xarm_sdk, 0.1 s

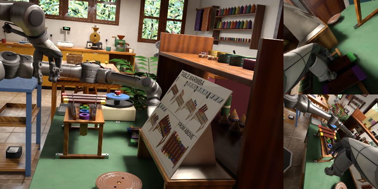R 504 58 336, -1 -1 -100, -8 100 -1, 50, tips 13 18 134, 25 84 135, 7 84 135, -11 44 71. L 724 511 45, -1 0 -100, -58 81 0, 43, tips 14 -21 134, 26 -80 135, 7 -80 135, -11 -43 71. Base. Camera 1225 -682 521, -42 88 -21, 89 44 9
right.set_servo_cartesian([504.2, 57.9, 336.0, -179.7, -0.4, -175.2])
right.set_gripper_position(409)
right.move_thumb(13.2, 17.9, 133.7)
right.move_index(25.2, 84.3, 134.9)
right.move_middle(7.1, 83.7, 135.0)
right.move_ring(-10.9, 43.6, 71.1)
left.set_servo_cartesian([724.3, 510.8, 45.3, 179.9, -0.3, -144.3])
left.set_gripper_position(353)
left.move_thumb(13.7, -21.0, 134.1)
left.move_index(26.1, -80.2, 135.2)
left.move_middle(7.1, -80.3, 135.3)
left.move_ring(-10.9, -43.3, 71.1)
base.move(0.0, 0.0, 0.0)

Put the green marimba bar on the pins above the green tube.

right.set_servo_cartesian([503.9, 58.0, 336.1, -179.6, -0.4, -175.2])
right.set_gripper_position(408)
right.move_thumb(12.6, 17.2, 133.8)
right.move_index(25.2, 84.7, 134.9)
right.move_middle(7.2, 83.7, 135.1)
right.move_ring(-10.9, 43.5, 71.0)
left.set_servo_cartesian([723.7, 509.6, 38.8, 179.9, 0.1, -144.8])
left.set_gripper_position(337)
left.move_thumb(13.7, -23.0, 134.1)
left.move_index(26.1, -79.2, 135.2)
left.move_middle(7.1, -78.3, 135.3)
left.move_ring(-10.9, -43.2, 71.2)
